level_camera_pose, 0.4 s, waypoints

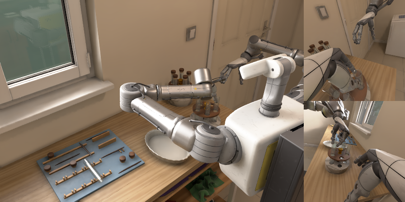R 459 774 1409, -12 93 -35, -97 -18 -16, 104, tips 9 -10 133, 25 112 135, 6 113 135, -11 113 131. L 325 774 1230, 40 92 -1, -3 1 -100, 9, tips 16 -33 133, 16 -68 135, 7 -49 67, -11 -46 60. Base. Camera 1799, 0 54 84, 100 1 0
R615694602488593465403482484104t500500500i500500500m500500500r500500500 L581693557540592499497501400009t500500500i500500500m500500500r500500500 B500500500

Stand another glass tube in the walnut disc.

L581695557540592499497500400000t504488496i502513496m500500501r500500501
